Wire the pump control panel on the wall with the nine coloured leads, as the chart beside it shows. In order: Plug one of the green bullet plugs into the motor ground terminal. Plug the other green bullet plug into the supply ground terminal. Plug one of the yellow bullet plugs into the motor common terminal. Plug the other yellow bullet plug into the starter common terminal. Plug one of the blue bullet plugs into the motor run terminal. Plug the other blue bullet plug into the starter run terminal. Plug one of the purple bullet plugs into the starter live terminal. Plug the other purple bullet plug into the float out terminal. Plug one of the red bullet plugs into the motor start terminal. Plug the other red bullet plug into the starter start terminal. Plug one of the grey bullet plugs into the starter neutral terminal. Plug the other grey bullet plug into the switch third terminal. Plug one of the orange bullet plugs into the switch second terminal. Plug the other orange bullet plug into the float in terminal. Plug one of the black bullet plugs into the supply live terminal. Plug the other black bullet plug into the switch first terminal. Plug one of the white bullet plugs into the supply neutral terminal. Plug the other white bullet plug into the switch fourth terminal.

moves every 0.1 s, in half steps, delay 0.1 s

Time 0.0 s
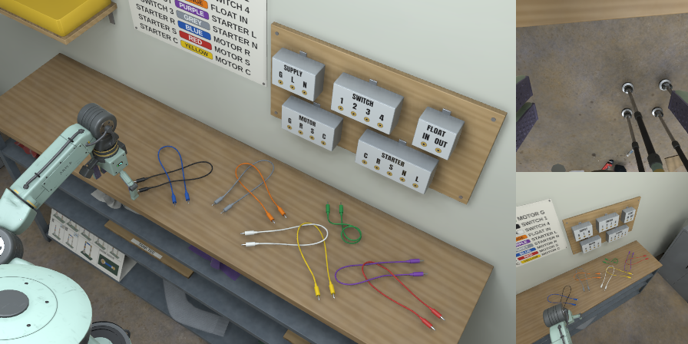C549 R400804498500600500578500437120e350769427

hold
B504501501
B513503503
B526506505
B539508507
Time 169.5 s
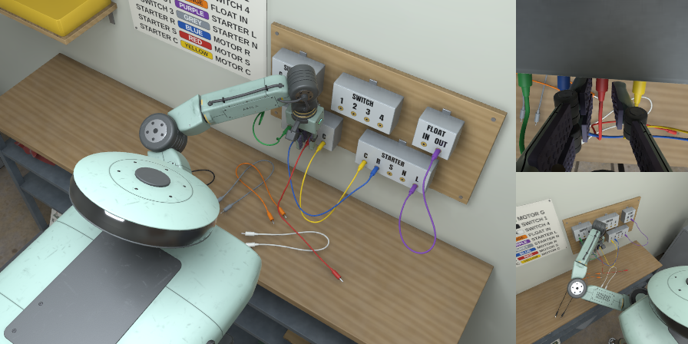C549 R527787520510598516586499449019e436758500

R481482474
R477470467
R480464467
R478468456
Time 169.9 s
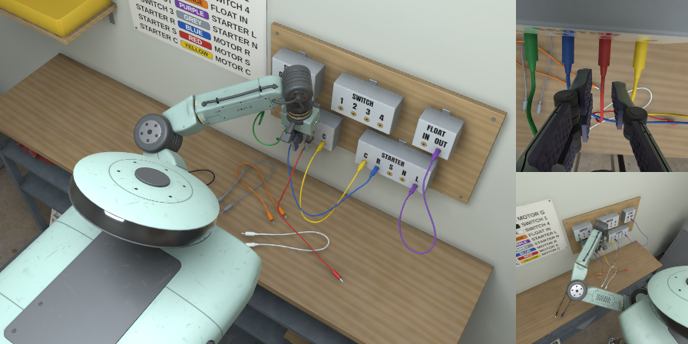C549 R523781513510598516586499449019e433756498

R475476440e477480482
R476486418500504503500e477482482
R481496403500512503500e485488489
R496510396497528505500e503498500
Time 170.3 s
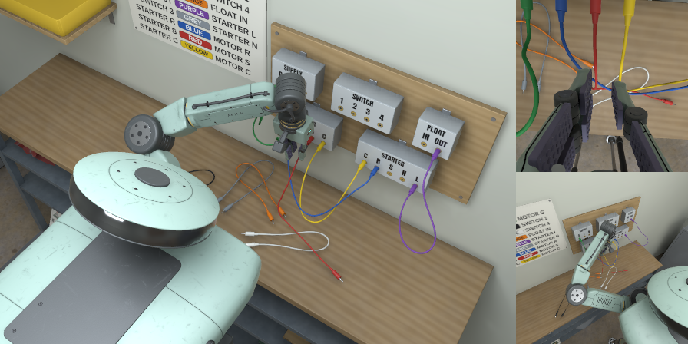C549 R518778497510598517584501446019e429753495

R509520399496546508500e524506513
R523530400495560509500e543514524
R530534405495568509523e559518529
R532542410496572508500e567526530
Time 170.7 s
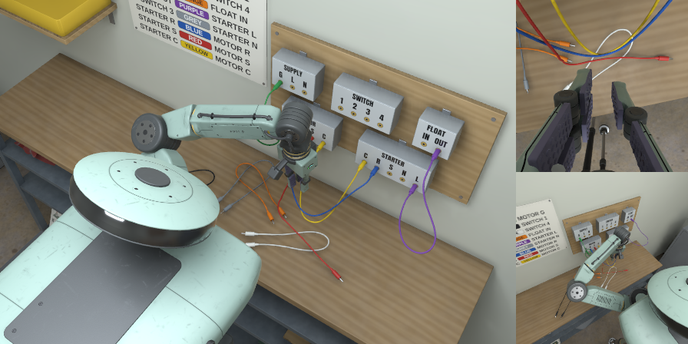C549 R521783476509599511556504417019e436755499

R533550418495574507500e571534532
R534566435495572507500e565544531
R535578452495570504500e548532520
R536588459494570502500e540540519
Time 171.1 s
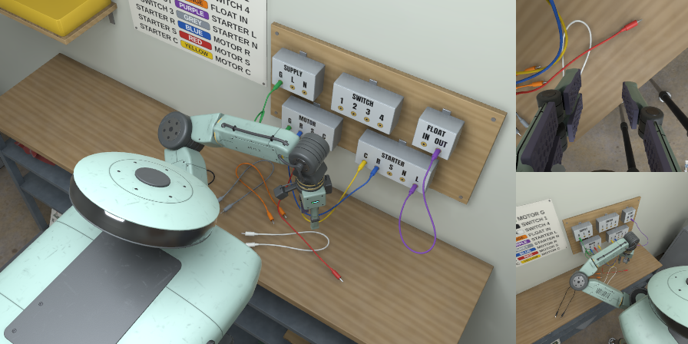C549 R529797461508600504504503400042e450762504

R534590463496570501500e548558523
R531594459497572500500e553572523
R526592457496570498500e550576518
R520592468495566497500e536580514
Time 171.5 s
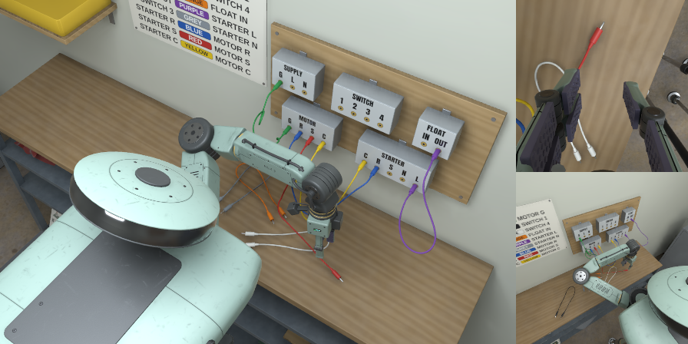C549 R535817452507600496453500412042e461776509

R518592485496560495500e519578510
R521588509497550497500e507574505
R523578528497540497500e493564504
R525556536497528497500
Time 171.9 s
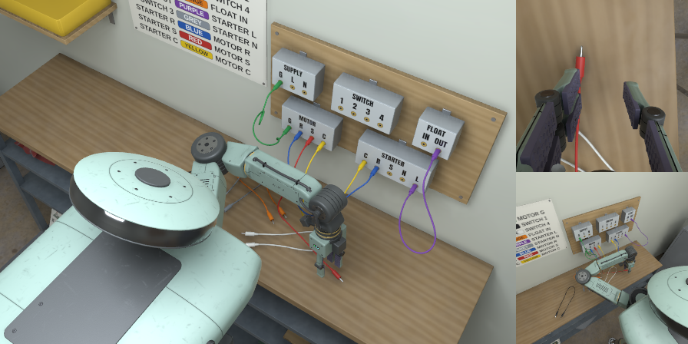C549 R540836453507599491423499436042e463791510

R522530536500514497500
R514512522502506499500
hold
hold
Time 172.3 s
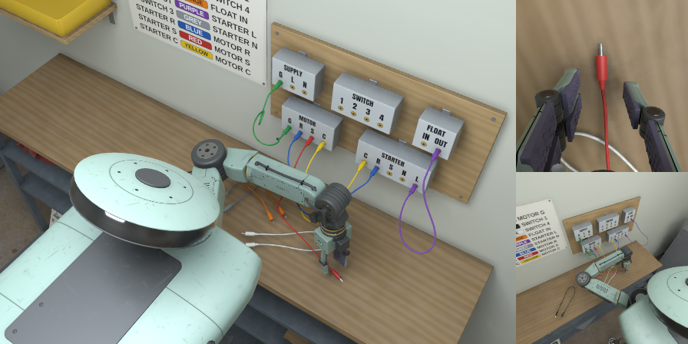C549 R543840458507599490419500442042e463795510

hold
R502506499499496498479
R503512497499494498500
R503522497
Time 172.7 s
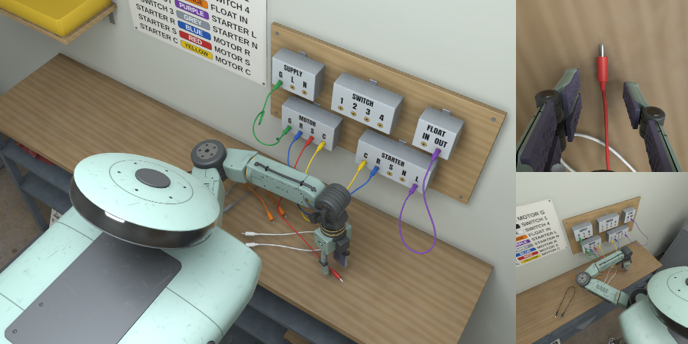C549 R543842457508599490420500440038e462796510

R502526496499496498500
R500522497
R500514500
R501506502
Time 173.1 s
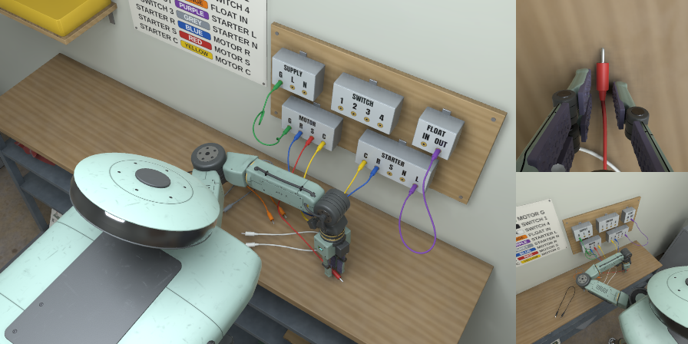C549 R544846457509599489421500439021e462799510

hold
hold
R500504500500500500479
hold
